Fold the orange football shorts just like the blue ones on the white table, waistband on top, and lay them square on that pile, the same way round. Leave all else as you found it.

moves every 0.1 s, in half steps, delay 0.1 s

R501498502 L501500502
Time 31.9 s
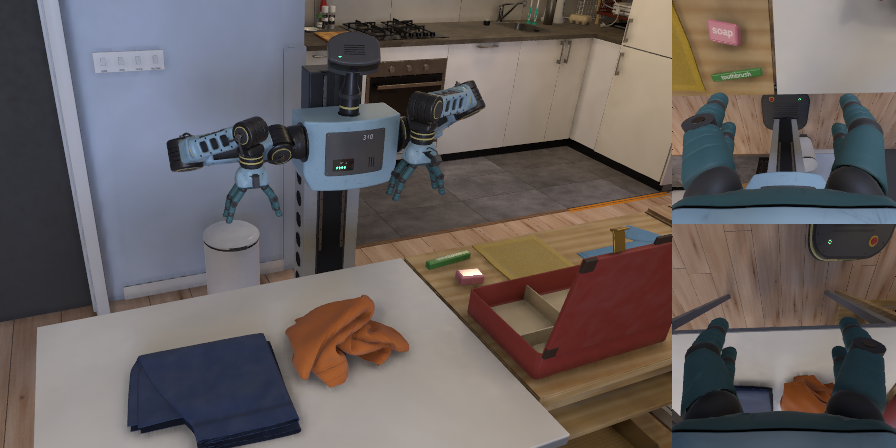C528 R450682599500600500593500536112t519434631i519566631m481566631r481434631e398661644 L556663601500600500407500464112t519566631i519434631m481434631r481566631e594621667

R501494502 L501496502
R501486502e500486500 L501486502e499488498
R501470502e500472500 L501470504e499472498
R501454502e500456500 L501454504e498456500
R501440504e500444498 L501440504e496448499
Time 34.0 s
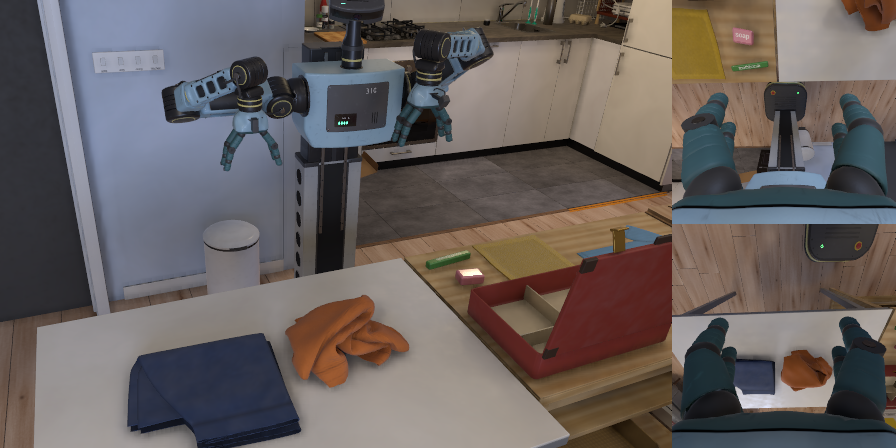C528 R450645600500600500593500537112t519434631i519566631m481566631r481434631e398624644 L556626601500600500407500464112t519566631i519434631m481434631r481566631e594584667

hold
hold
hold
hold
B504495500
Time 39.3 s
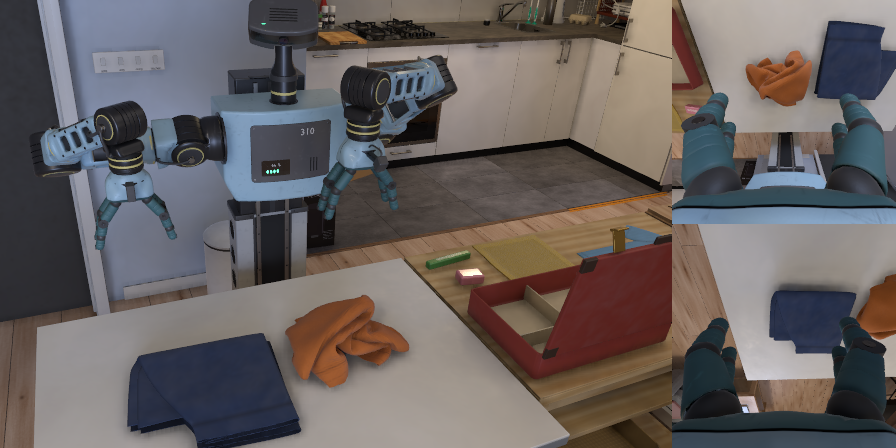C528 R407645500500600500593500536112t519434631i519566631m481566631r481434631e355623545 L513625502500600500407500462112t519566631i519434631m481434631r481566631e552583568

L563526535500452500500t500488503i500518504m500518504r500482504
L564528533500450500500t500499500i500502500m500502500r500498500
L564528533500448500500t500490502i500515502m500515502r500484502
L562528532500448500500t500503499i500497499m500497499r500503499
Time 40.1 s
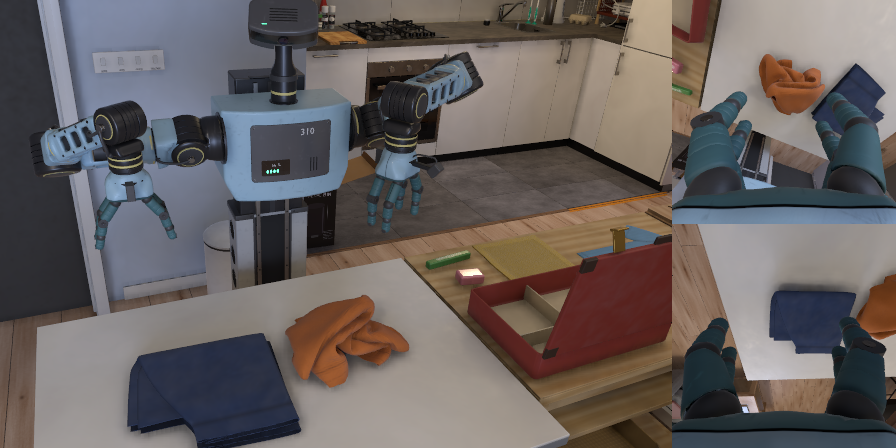C528 R407644500500600500593500536112t519434631i519566631m481566631r481434631e355623545 L532634512500600500440500420083t519553634i519453635m481453635r481546635e568583580

L563528535500450500500t500498500i500501499m500501499r500499499
L564528533500448500500t500487501i500519499m500518499r500481499
L564528533500448500500t500499499i500500499m500500499r500500499
L564528533502450500500t500491500i500513500m500513500r500487500
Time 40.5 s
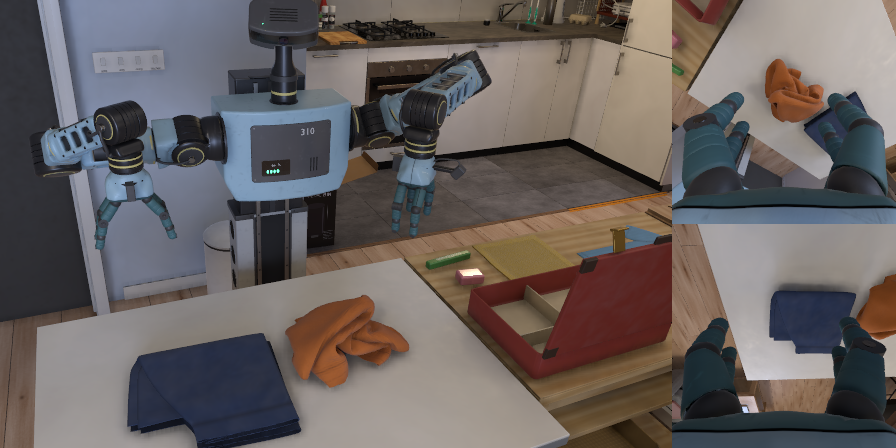C528 R407644500500600500593500536112t519434631i519566631m481566631r481434631e355623545 L542639517500600499465499406082t519551633i519453633m481453633r481547633e574584587

L563528535502450500500t500506498i500491498m500492498r500509498
L561528534502450500500i500491498m500491498r500510498e534522536
L561528534500448498500t500504499i500490498m500490498r500510498e536528536
L562528532500450498500e536534536
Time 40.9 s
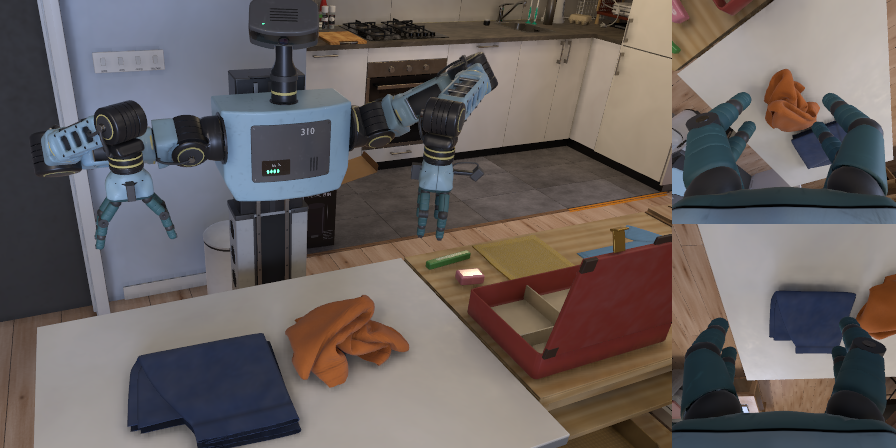C528 R408644500500600500593500536112t519434631i519566631m481566631r481434631e355623545 L553644522499600500493500400078t519550632i519455633m481456633r481545633e580587594

L564530533500450498500t500498499i500500499m500499499r500500499e536540536
L564530533500450500500t500495500i500510500m500510500r500491500e534540538
L560526532500452500500t500498500i500501500m500501500r500499500e530538535
L543518526500464500500t500492500i500513500m500513500r500487500e521528524
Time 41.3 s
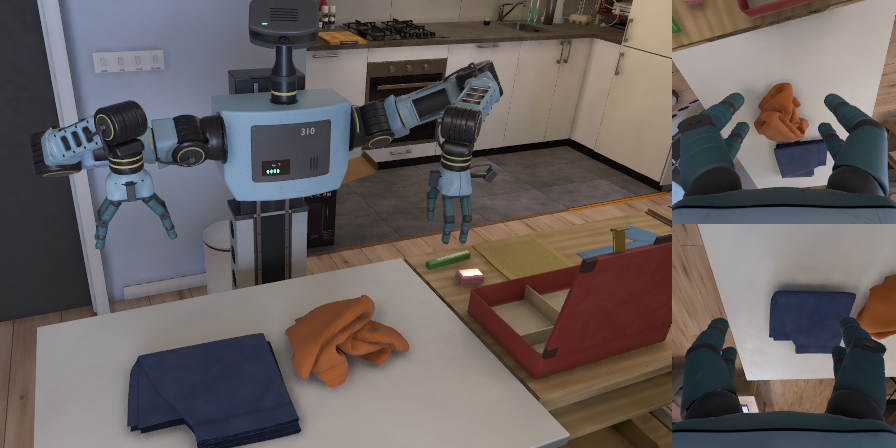C528 R408644500500600500593500536112t519434631i519566631m481566631r481434631e355623545 L563648527500600500521500402081t519549631i519452631m481452631r481548631e586593600

Lt500501500i500496500m500496500r500503500
hold
hold
L500500502
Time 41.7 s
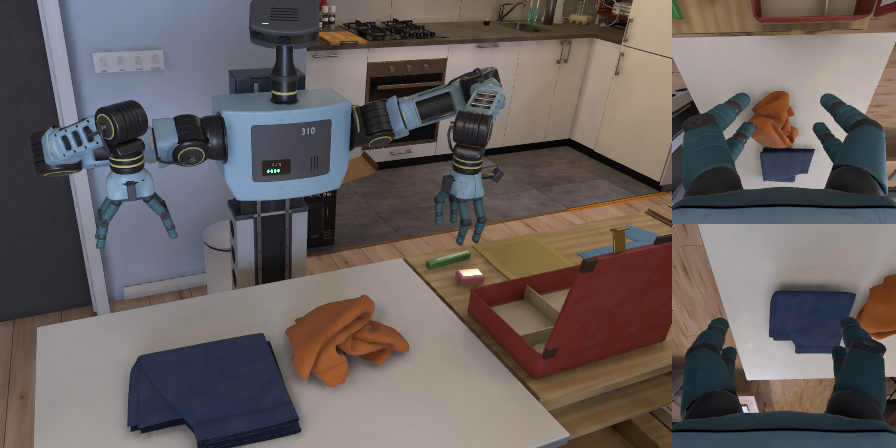C528 R408644500500600500593500536112t519434631i519566631m481566631r481434631e355623545 L568651530500600500536500407075t519547631i519455632m481455632r481545632e589596604

hold
hold
hold
L501498504
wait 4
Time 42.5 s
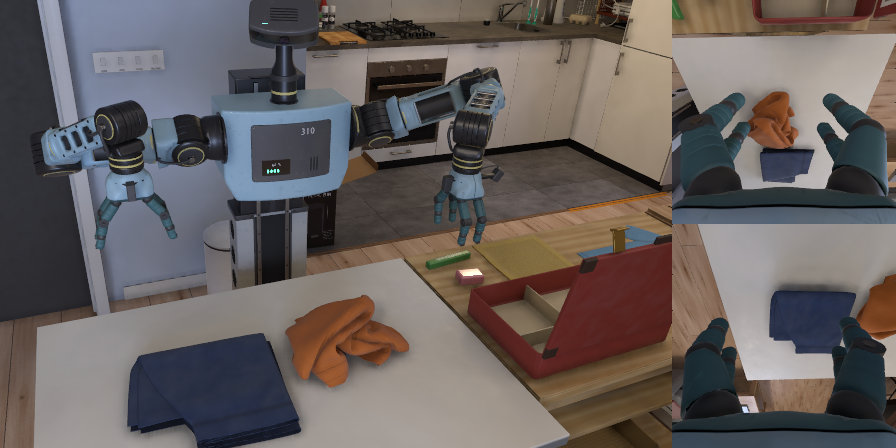C528 R408644500500600500593500536112t519434631i519566631m481566631r481434631e355623545 L568651530500600500536500407081t519548631i519451631m481451631r481548631e589596604

R500500502500500498500
R500504500501500496500
R500512494502502490500
R501520490502502484500
R502528484504504476500e498538508 Le500500500
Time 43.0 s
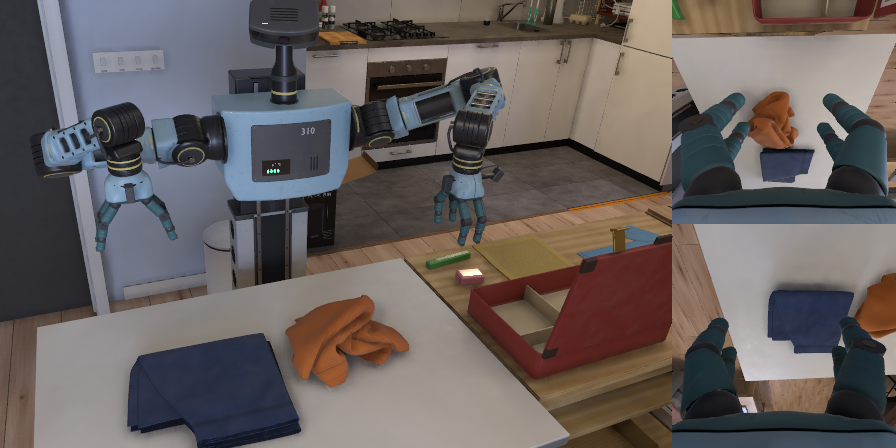C528 R408646500503600501593497536112t519434631i519566631m481566631r481434631e355624545 L568651530500600500536500407081t519548631i519451631m481451631r481548631e589596604

R508538477504502470500e500552506
R518546472505500464500e503560503
R531556467505498458500e511570497
R549562461506496452500e519578490
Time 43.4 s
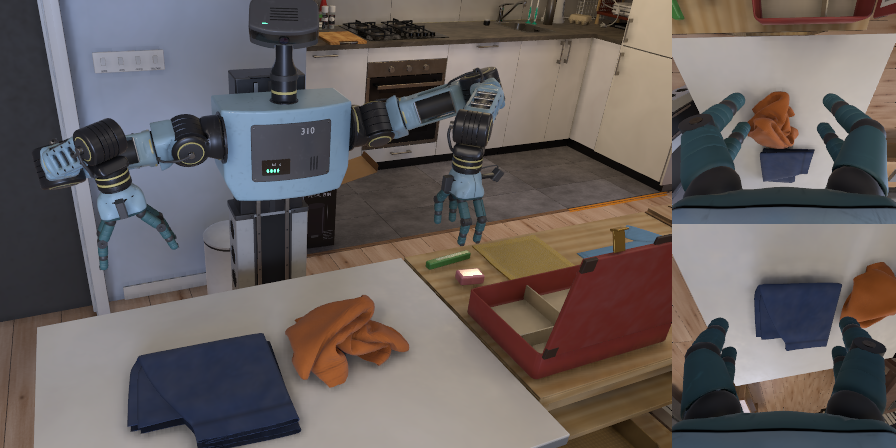C528 R410652496520598504592480535112t519434631i519566631m481566631r481434631e355631546 L568651530500600500536500407081t519548631i519451631m481451631r481548631e589596604

R571566456505490450500e530586479
R599568453503484447500e543590468
R629566455499478446500e560590453
R661560459497470448500e575584441
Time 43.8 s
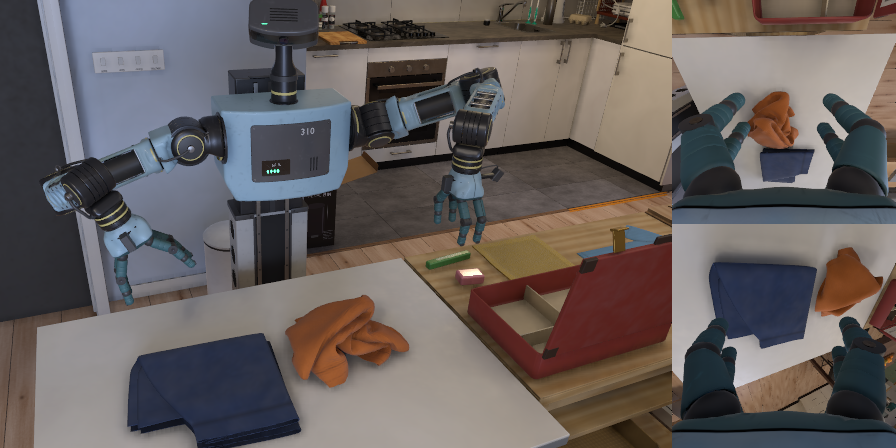C528 R422662489546588509580454539112t519434631i519566631m481566631r481434631e359644544 L568651530500600500536500407081t519548631i519451631m481451631r481548631e589596604

R687550472496460451500e593572427
R703540488492446459500e607552414
R711530507488434468500e617528406
R710522525481426477500e626504404
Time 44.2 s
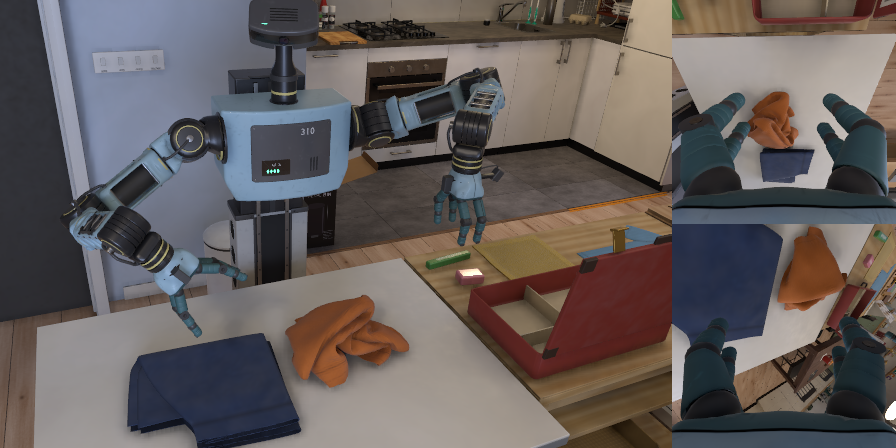C528 R451671484563574522555437555112t519434631i519566631m481566631r481434631e372656533 L568651530500600500536500407081t519548631i519451631m481451631r481548631e589596604

R704516540475422485500e630478405
R690514549469420494500e633454410
R668514552464422505500e631432418
R641516545458424512500e627416432
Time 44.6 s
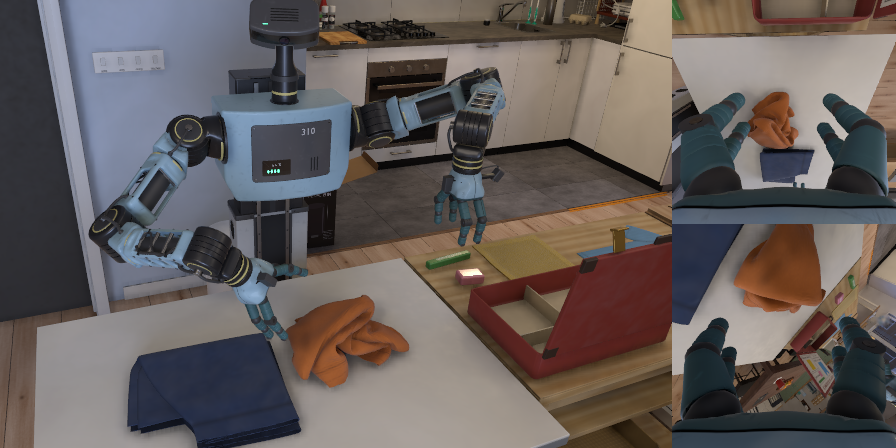C528 R484674490555573540520442579112t519434631i519566631m481566631r481434631e393655517 L568651530500600500536500407081t519548631i519451631m481451631r481548631e589596604

R612516531452430519500e620402444
R583516515448436524500e609396460
R559514497447444528500e600392474
R537508478447452530500e588392486
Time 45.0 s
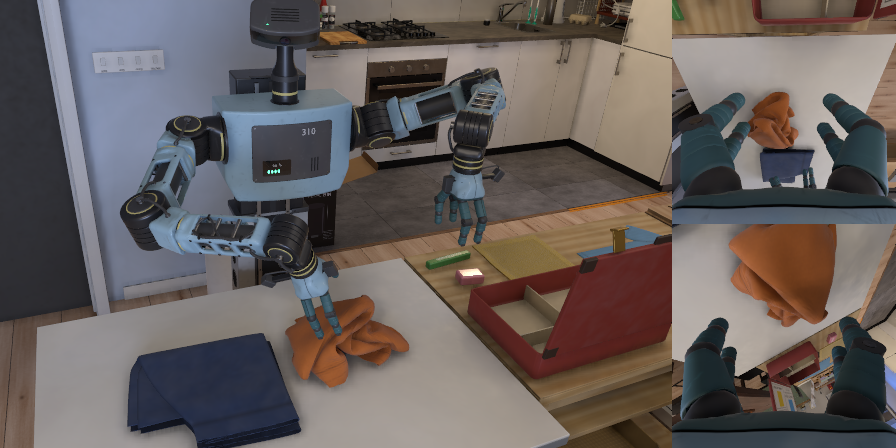C528 R502677495532588537490465593112t519434631i519566631m481566631r481434631e413641508 L568651530500600500536500407081t519548631i519451631m481451631r481548631e589596604

R518502461449458528500e574402494
R504494452452466527500e561412503
R495488449459474524500e552424507
R490484452463480522500e539436510
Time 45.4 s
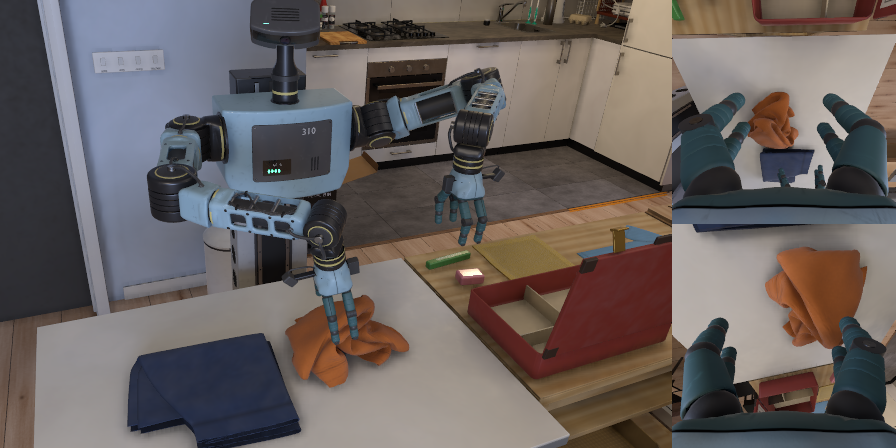C528 R505678489511598516471488595112t519434631i519566631m481566631r481434631e425625506 L568651530500600500536500407081t519548631i519451631m481451631r481548631e589596604

R490482460473486518500e532450510
R493486471481490512500e525466508
R494490484
hold
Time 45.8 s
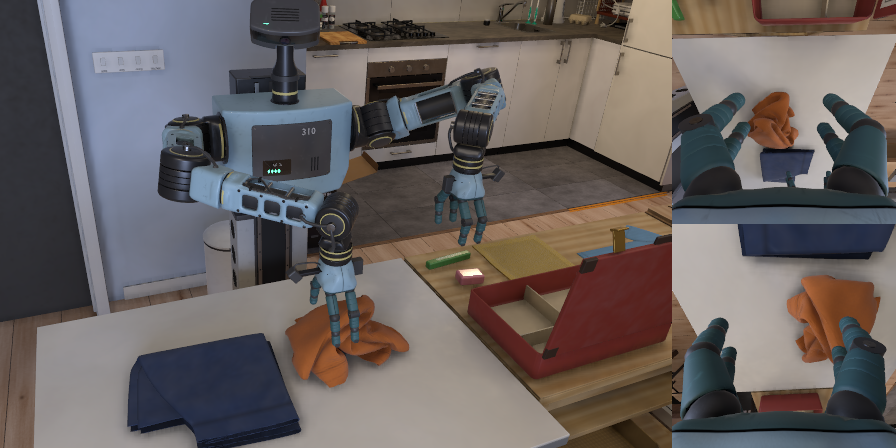C528 R504676483501600502464499593112t519434631i519566631m481566631r481434631e431616507 L568651530500600500536500407081t519548631i519451631m481451631r481548631e589596604

R496498499498500501500
hold
hold
hold
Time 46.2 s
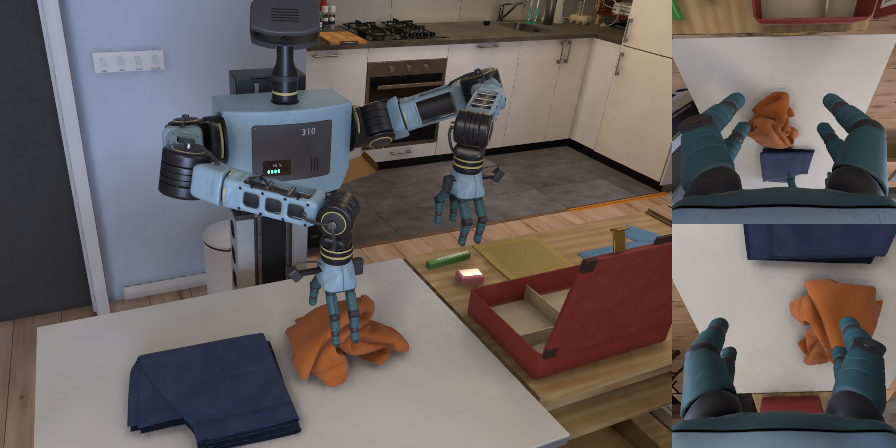C528 R504676482500600500464500593112t519434631i519566631m481566631r481434631e431614508 L568651530500600500536500407081t519548631i519451631m481451631r481548631e589596604

hold
hold
R495498503
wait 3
R482496506502500492500t500501500i500499500m500499500r500501500 L477520486500516500500i500501500m500501500r500499500
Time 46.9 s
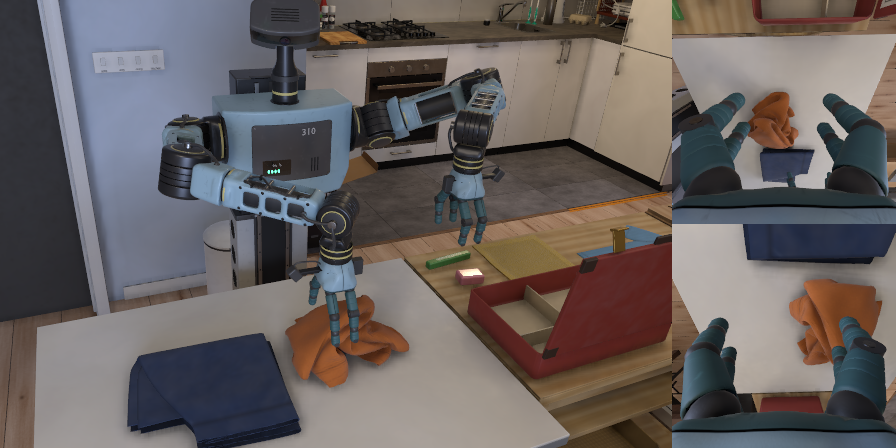C528 R503676482500600500464500593112t519434631i519566631m481566631r481434631e431614508 L568651530500600500536500407081t519548631i519451631m481451631r481548631e589596604

R466494510506500485500 L459542469500530500500t500494500i500510500m500510500r500490500
R454494511508500477500t500505501i500493502m500493502r500507502 L444558454500542498500t500496500i500504500m500504500r500496500
R449494512510500476500t500502500i500498500m500498500r500502500 L437564449500546500500t500496500i500504500m500504500r500496500
R448496511510500476500t500505501i500492502m500492502r500508502 L437564449498548500500t500499500
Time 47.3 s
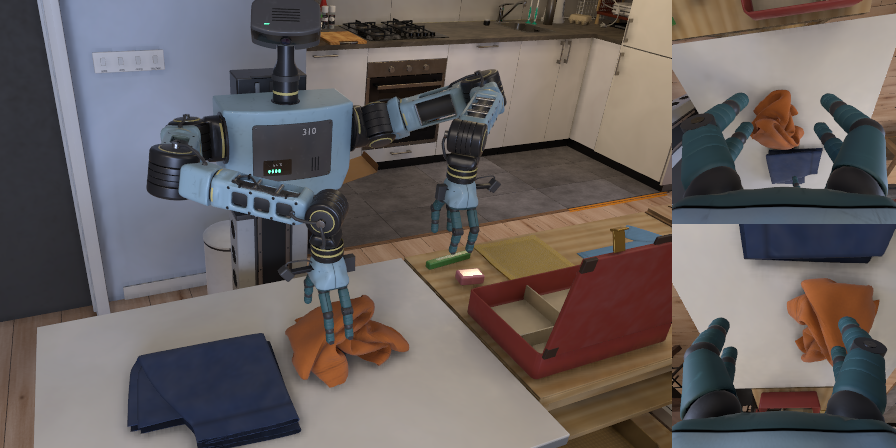C528 R500675483506600502464500593112t519436631i519564631m481564632r481436631e424615507 L564656526500600500524500403072t519545631i519457632m481457632r481543632e587597599

R449494514510500476500t500499499i500501499m500501499r500499499 L440564452498548500500t500492499i500512499m500512499r500488499
R451494514510500476500t500504501i500494501m500494501r500506501 L444564454498550500500t500496500i500504500m500504500r500496500
R451494514508500475500t500499500i500503499m500503499r500497499 L446564455498548501500t500496500i500504500m500504500r500496500
R451494512508500475500t500504501i500495501m500495501r500505501 L447562457498550501500t500496500i500505500m500505500r500495500
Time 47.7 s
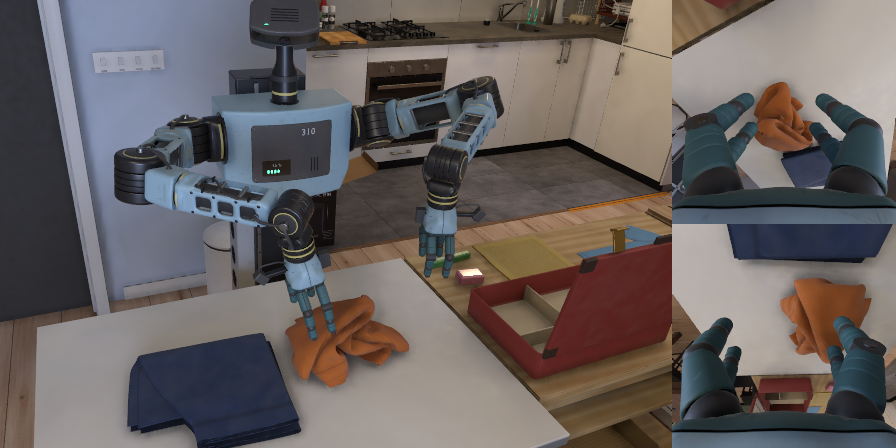C528 R492674485520598507464500593105t519439632i519560632m481560632r481440632e409617506 L555667518501600501498501400060t519539631i519463631m481463631r481537631e584599588

R451496512510500476500t500499499i500503499m500503499r500497499 L450562460498548501500t500490499i500514498m500514498r500486498
R451494512510500476500t500505501i500492502m500492502r500508502 L454560463498548500500t500495500i500504500m500504500r500497500e467524442
R451494514510500476500t500500499i500501499m500501499r500499499e428514525 L457560466500548500500t500491499i500512498m500512498r500488498e466524446
R451494514510498476500t500505501i500492501m500492501r500508501 L460558469498550500500t500499500i500498500m500498500r500502500
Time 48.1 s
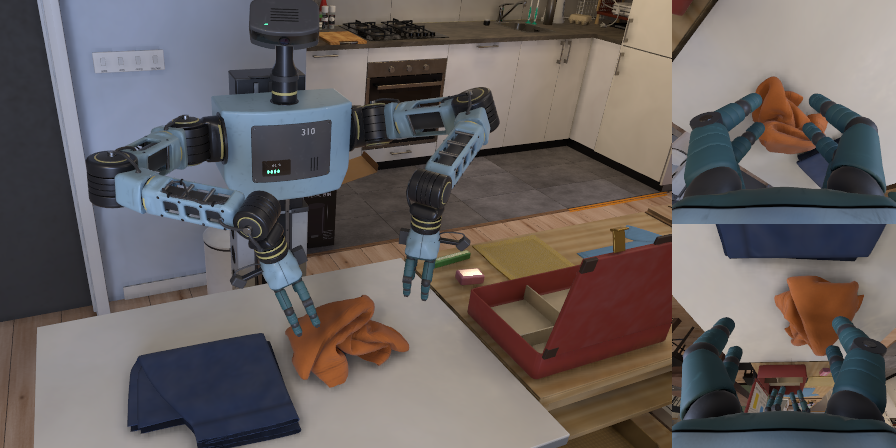C528 R485674486533594512464500593102t519441632i519559632m481559632r481441632e396620509 L547677511500600500471500404045t519532631i519471631m481471631r481529631e579603578

R451494514510498476500t500499499i500502498m500502498r500498498 L461558474498550501500t500497500i500501500m500501500r500499500
R451496512510500476500t500505501i500493501m500493501r500507501 L467556477498548501500
R451496512508500475500t500498499i500504499m500504499r500496499 L470556480498548501500t500496501i500502501m500502501r500498501
R451496514508500475500t500504501i500495501m500495501r500505501 L473554485498548500500t500494499i500510498m500510498r500490498
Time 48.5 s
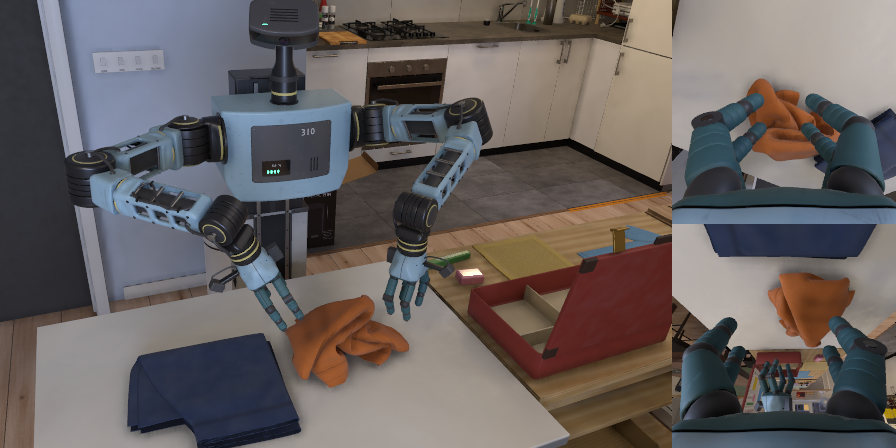C528 R477673488545587517464500593096t519443632i519555632m481555632r481445632e384623514 L541686506500600500446500416042t519529631i519471631m481471631r481528631e575607570

R453494515508500475500t500498499i500504499m500504499r500496499 L476554490498546500500t500497500i500502500m500502500r500498500
R453494515510500476500t500504501i500493501m500493501r500507501 L479552493500534500500t500491498i500513497m500513497r500487497
R453496513510500476500t500500499i500502498m500502498r500498498 L483552494t500501501i500497501m500497501r500503501
R453496513510500476500t500506501i500491501m500491501r500509501 L485552496
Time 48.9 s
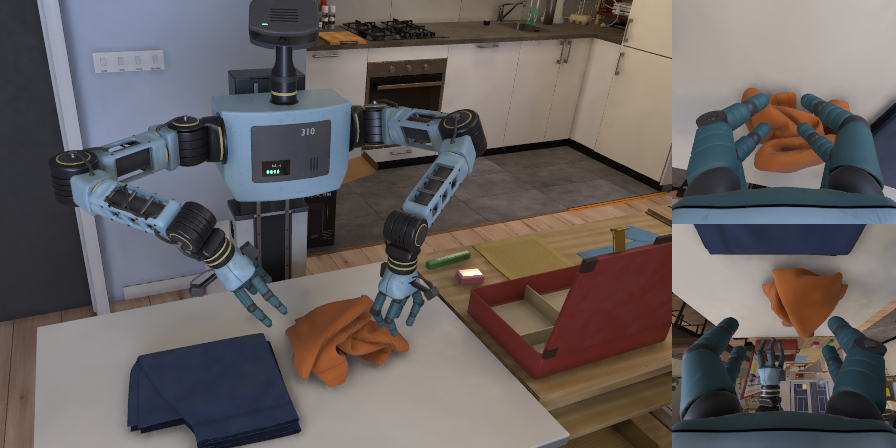C528 R470672490557579521464501593093t519445632i519554633m481554633r481446633e374626521 L536695503500600500427500432031t519524630i519477630m481477630r481523630e572612566

R453496513510500478500t500500499i500503498m500503498r500497498 L485552496
R453494513508500477500t500505500i500492500m500492500r500508500 L486550497498500500500t500502500
R455494513508500477500t500497499i500504499m500504499r500496499 L486548498
R468496510506498483500i500504499m500504499r500496499 L488548499
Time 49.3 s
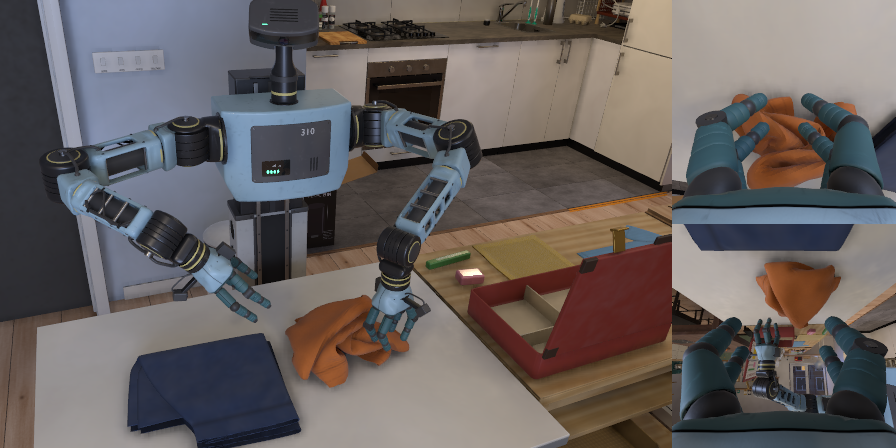C528 R462671492567570525464500593087t519448632i519551632m481551632r481449632e367627527 L534704502500600501425501434035t519526631i519475631m481475631r481525631e569617563

L490548499
L492546498
L494546499
L496544501
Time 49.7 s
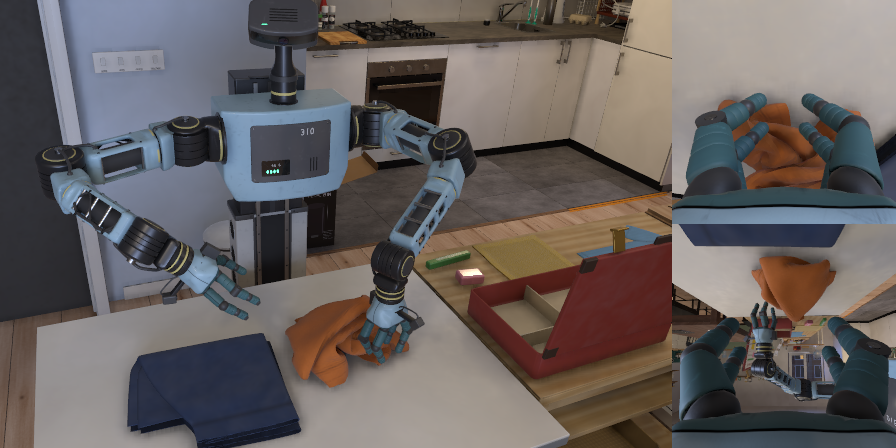C528 R458671493571564528464500593092t519445631i519554631m481554631r481446631e364628531 L532712501500600500425501434035t519526631i519474631m481474631r481526631e567622561

L498540501
L499528504
L500516502
hold
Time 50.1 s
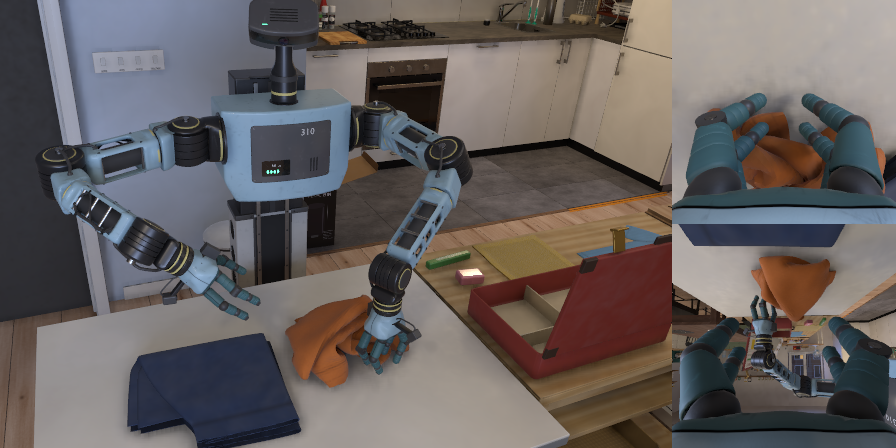C528 R458671493571564528463500593093t519445631i519554631m481554631r481446631e364628531 L531718501500600500425500434035t519526631i519474631m481474631r481526631e565626559

hold
hold
L501498502
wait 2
R503500505
L501498502
hold
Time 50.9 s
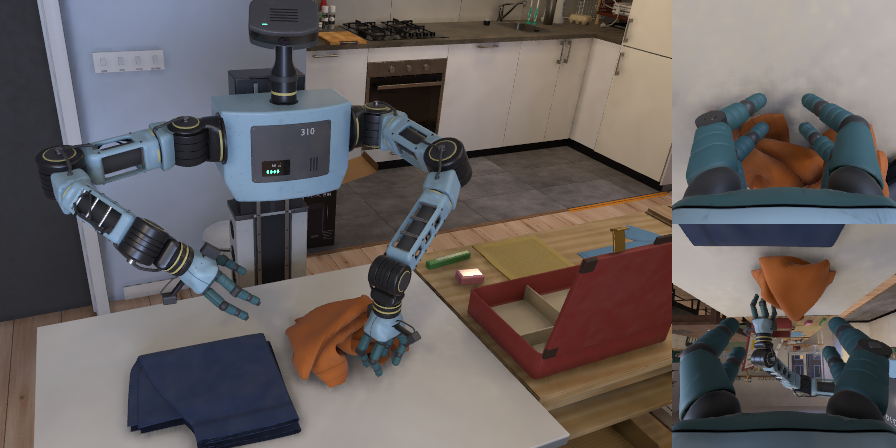C528 R458671493571564528463500593093t519445631i519554631m481554631r481446631e364628531 L531719501500600500425500434035t519526631i519474631m481474631r481526631e565626559

R503498503
L501498502
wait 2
L501504502
L501508502
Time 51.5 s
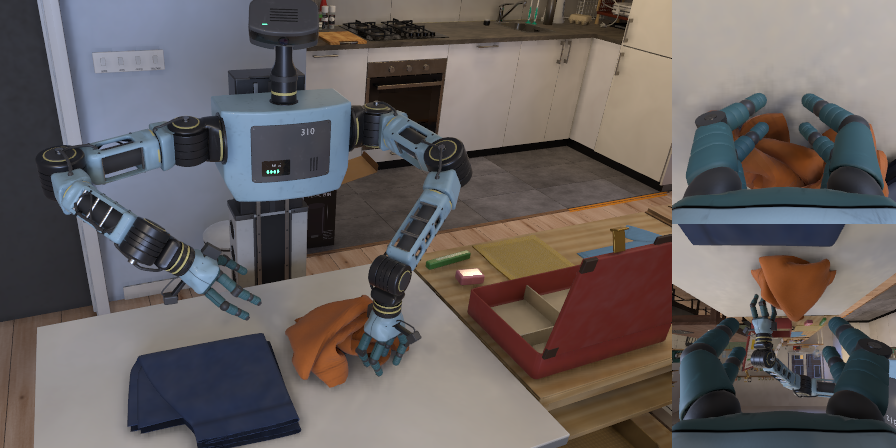C528 R459671493571564528463500593093t519445631i519554631m481554631r481446631e364628531 L531719501500600500425500434035t519526631i519474631m481474631r481526631e565626559

L503512503
L503514503
L503514503
L503514503
